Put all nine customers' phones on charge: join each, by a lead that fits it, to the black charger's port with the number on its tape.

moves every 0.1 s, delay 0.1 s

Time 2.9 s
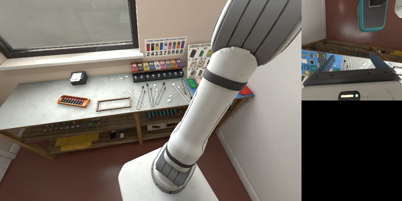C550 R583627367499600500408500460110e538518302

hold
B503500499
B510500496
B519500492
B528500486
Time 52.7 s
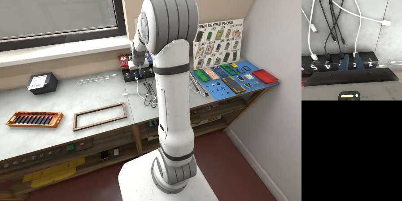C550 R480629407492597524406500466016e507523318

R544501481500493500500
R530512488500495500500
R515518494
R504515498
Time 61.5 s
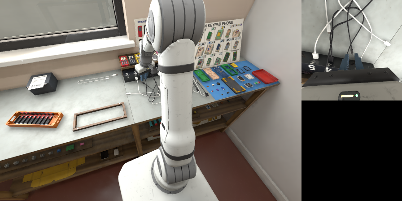C550 R486633404488598515421500439018e510523319

R491512500
R497513500
R500511500
R501508500
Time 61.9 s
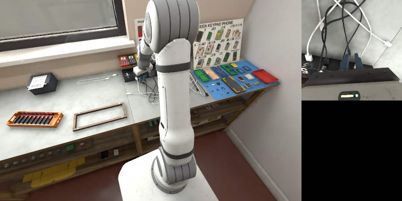C550 R484637404488598515421500439018e509524321

R504504501
R507503502
R507507501
R504511499
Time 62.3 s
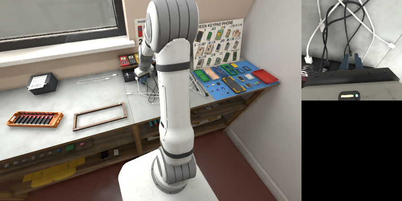C550 R485639405488598515421500439018e509525323

R502511499
R501507499
R500504500
hold
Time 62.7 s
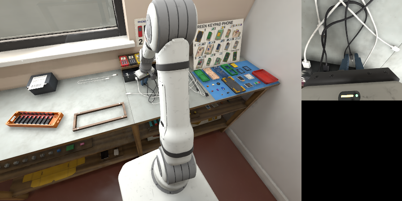C550 R486643404488598515421500439018e509526325

R500501500499500500483
hold
R500501500500500500500
hold
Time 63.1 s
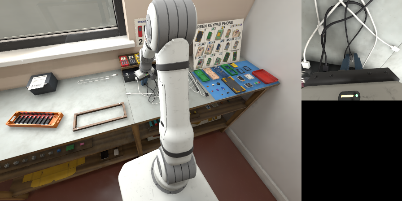C550 R486643404488598515421500439009e509526325

hold
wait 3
R501488499501500500500
R501474497502500501500
R501460496502501502500
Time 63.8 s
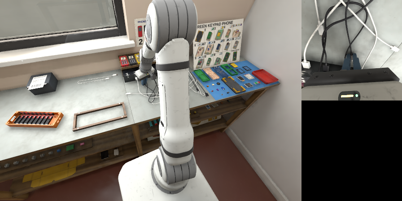C550 R486642404488598515421500439008e509525323

R499456496502503502500
R492458501502508501500
R484463505502513501500
R479471510500516501500
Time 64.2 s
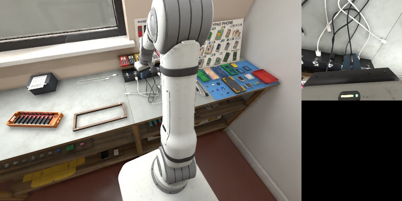C550 R485625403487597519418500443008e511520313

R478479512500517500500
R479489517500516500500
R480497522500513500500
R485505522500507500500
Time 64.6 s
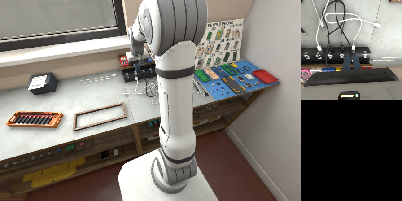C550 R476616408492597522407500463008e508521314

R491509519
R497507511
hold
hold
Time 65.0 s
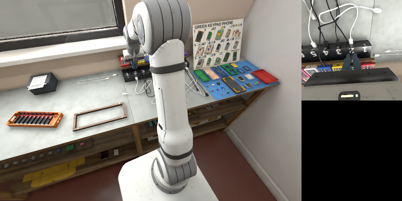C550 R472618416493597522405500469008e505525321

hold
R500500500500501500500
hold
hold
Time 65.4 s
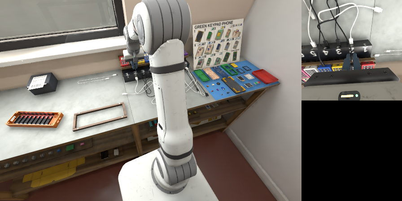C550 R472618416493597523405500470008e505525321

R499500503
R498501507
R497501510
R497500510
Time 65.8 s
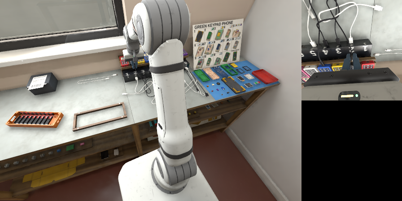C550 R472619417493597523405500470008e504525322

R497499509
R497499509
R497499510
R497499510
